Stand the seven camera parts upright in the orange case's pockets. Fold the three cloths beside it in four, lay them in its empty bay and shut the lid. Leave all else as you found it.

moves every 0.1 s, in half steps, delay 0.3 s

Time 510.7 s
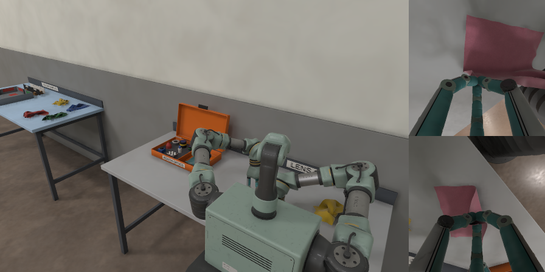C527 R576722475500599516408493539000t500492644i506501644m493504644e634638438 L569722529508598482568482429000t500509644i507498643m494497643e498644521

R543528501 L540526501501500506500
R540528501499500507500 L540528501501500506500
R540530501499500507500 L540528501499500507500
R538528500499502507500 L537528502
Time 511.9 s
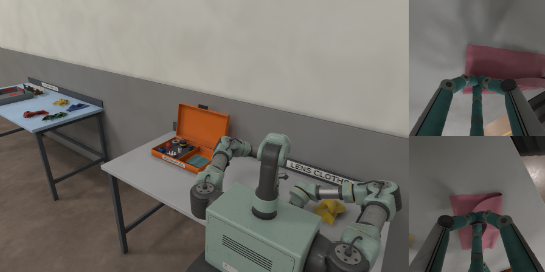C527 R593736477489598516410484539000t500492644i506501644m493504644e651652427 L587736531497598481570488430000t500509644i507498643m494497643e527654517

R526518500501502506500 L526518500501500506500
R523516500501500506500 L523516500501500506500
R521516499501500506500 L521514499
R521514499499500504500 L520514498501500506500
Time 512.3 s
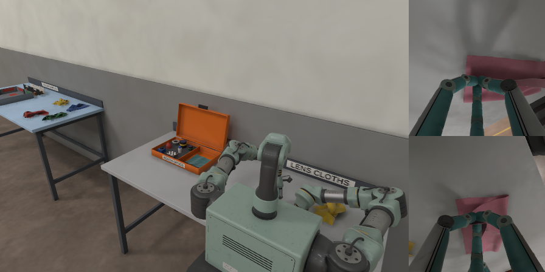C527 R598739477486598515411481540000t500492644i506501644m493504644e654655424 L592740532494598480570490429000t500509644i506498643m494497643e535657514

R518512499499500504500 L518512497
R513508500 L512506497
hold
hold
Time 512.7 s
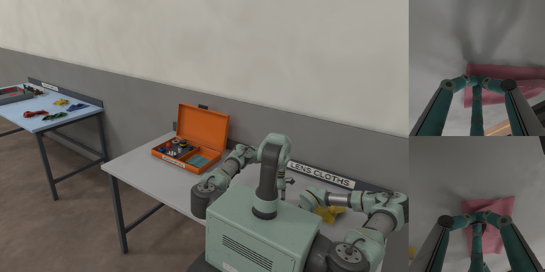C527 R601742478483597515411478540000t500492644i506501644m493504644e655658422 L595742532491598480570492429000t500509644i506498643m494497643e541660512

hold
hold
hold
hold
hold
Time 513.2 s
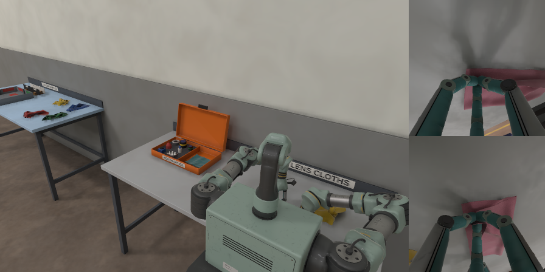C527 R602743478482597515411478540000t500492644i506501644m493504644e656659421 L596743532490598480570493429000t500509644i506498643m494497643e544662510

L497498495
hold
hold
L495496496
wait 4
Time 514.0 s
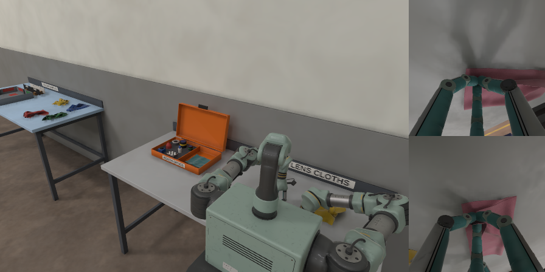C527 R602743478482597515411478540000t500492644i506501644m493504644e656659421 L596743532490598480570493429000t500509644i506498643m494497643e544662510

R491492495 L494492495
R483486496 L491484495
R468474495e488484516 L481476495
R458468495e484478520 L474468494
R452462493 L467462494
R451462494 L464460494
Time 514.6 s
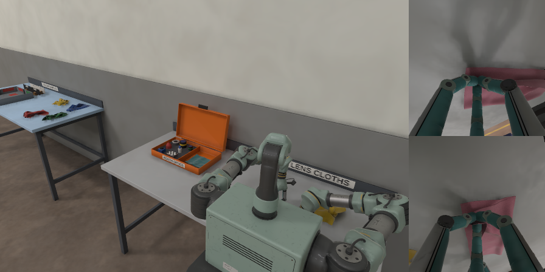C527 R601742478482597515411478540000t500492644i506501644m493504644e656658421 L596742532490598480570493429000t500509644i506498643m494497643e542660511

R451460494 L462460493
R451460494 L464460494
R449460493 L462462493
R449460493 L464460494
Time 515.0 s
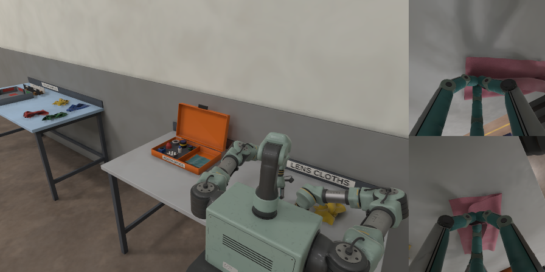C527 R594736477482597515411478540000t500492644i506501644m493504644e653654425 L591737532491598480570493429000t500509644i506498643m494497643e535654514

R449460493 L464460494
R451462494 L464462494
R461472494 L469472493
R474484494 L478484495
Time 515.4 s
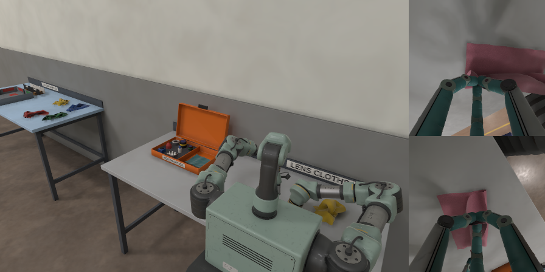C527 R586730477482597515411478540000t500492644i506501644m493504644e649650428 L585731531491598481570493429000t500509644i506498643m494497643e528649517

R493502497 L495502496
R510514497 L510514497
R521524499 L522524497
R528528500 L527528498
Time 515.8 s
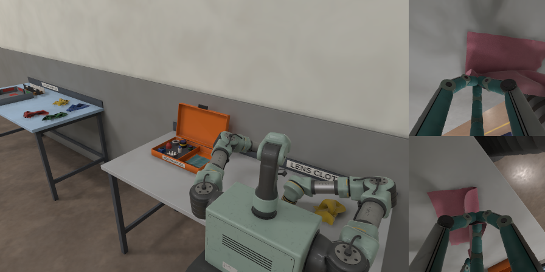C527 R580727476482597515411478540000t500492644i506501644m493504644e647649431 L581727531491598480570493429000t500509644i506498643m494497643e524647518

R528530500 L530528498
R528528500 L528526500
R527526498 L527524498
R525522497 L524522499
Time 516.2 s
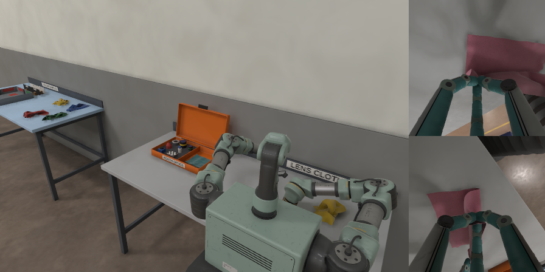C527 R583730477482597515411478540000t500492644i506501644m493504644e648652429 L584731531490598480570493429000t500509644i506498643m494497643e529650517

R524520499 L522522497
R524520499 L522520497
R523520500 L521518499
R523520500 L522518497
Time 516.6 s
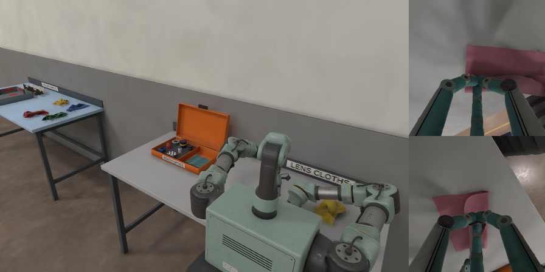C527 R587734477482597515411478540000t500492644i506501644m493504644e650654428 L588735532490598480570493429000t500509644i506498643m494497643e533653515

R523518500e508506493 L521518499
R521518499 L521516499
R521516499 L520516498
R518512499 L517512498
